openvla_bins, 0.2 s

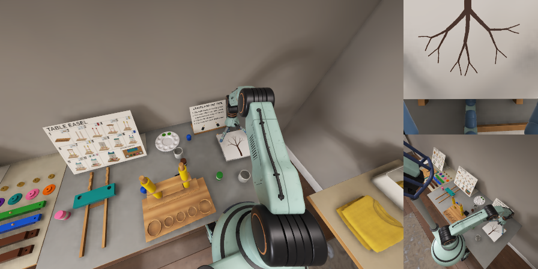R 208 8 943, 9 84 53, -96 -8 28, 142, tips 0 -112 126, 98 56 127, -35 20 146. Base. Head -17 53. Camera 1562, 0 -61 -79

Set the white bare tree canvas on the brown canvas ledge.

128 126 125 105 133 124 255 128 128 128 128 128 128 128 128 128 128 128 128 128 128
